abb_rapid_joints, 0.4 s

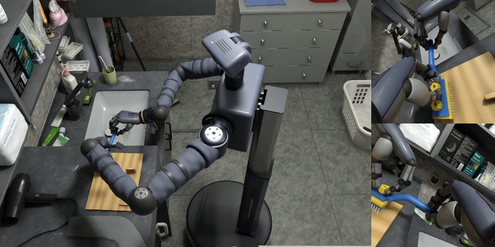R joints 62 9 -86 107 -12 -75 87, 535 145 1096, 57 32 -76, 75 18 64, 11, tips 15 34 125, 21 59 125, 5 59 125, -13 57 122, -28 56 110. L joints 93 66 -96 99 114 -57 -41, 522 268 1088, 0 1 -100, -40 92 0, 12, tips 16 -33 124, 24 -59 125, 5 -61 125, -10 -41 57, -21 -41 51. Torso joints 795. Base. Camera -105 979 2323, 22 -60 -77, -95 -30 -3
T_ROB_R: MoveAbsJ [62.0,9.4,-85.7,107.4,-11.6,-75.5,87.1], vmax, fine, tool0;
T_ROB_R: g_MoveTo 10.5;
T_ROB_R: Set_thumb [15.2,33.5,124.8];
T_ROB_R: Set_index [20.5,59.0,125.5];
T_ROB_R: Set_middle [4.7,59.1,125.2];
T_ROB_R: Set_ring [-12.9,57.4,121.6];
T_ROB_R: Set_little [-28.0,56.4,109.6];
T_ROB_L: MoveAbsJ [92.9,66.0,-96.0,98.7,113.8,-56.8,-41.4], vmax, fine, tool0;
T_ROB_L: g_MoveTo 12.3;
T_ROB_L: Set_thumb [16.3,-32.7,123.6];
T_ROB_L: Set_index [23.8,-58.8,124.5];
T_ROB_L: Set_middle [5.3,-61.2,124.6];
T_ROB_L: Set_ring [-9.6,-41.5,56.6];
T_ROB_L: Set_little [-21.4,-40.6,51.3];
Set_torso [795.4];
Set_base [0.0,0.0,0.0];

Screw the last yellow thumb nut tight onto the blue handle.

T_ROB_R: MoveAbsJ [61.8,9.4,-85.6,107.4,-11.7,-75.4,87.0], vmax, fine, tool0;
T_ROB_R: g_MoveTo 0.0;
T_ROB_R: Set_thumb [16.4,52.7,118.6];
T_ROB_R: Set_index [20.0,45.2,120.3];
T_ROB_R: Set_middle [4.8,56.5,124.1];
T_ROB_R: Set_ring [-12.8,56.0,121.3];
T_ROB_R: Set_little [-27.9,56.4,109.6];
T_ROB_L: MoveAbsJ [87.5,51.0,-88.3,76.5,125.5,-90.2,-91.6], vmax, fine, tool0;
T_ROB_L: g_MoveTo 0.3;
T_ROB_L: Set_thumb [15.2,-46.0,119.6];
T_ROB_L: Set_index [22.7,-53.3,122.5];
T_ROB_L: Set_middle [5.8,-53.6,121.6];
T_ROB_L: Set_ring [-10.6,-42.9,55.6];
T_ROB_L: Set_little [-21.0,-40.7,51.1];
Set_torso [796.2];
